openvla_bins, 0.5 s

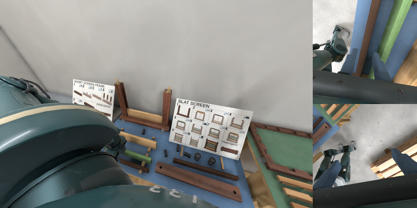R 543 169 -50, 0 79 61, 75 41 -53, 110. L -197 288 567, 0 79 62, 31 -59 75, 34. Base. Head 42 38. Camera 647, 0 -79 -61

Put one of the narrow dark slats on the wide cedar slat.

128 128 128 128 128 128 255 128 142 138 128 128 128 78 128 128 128 128 128
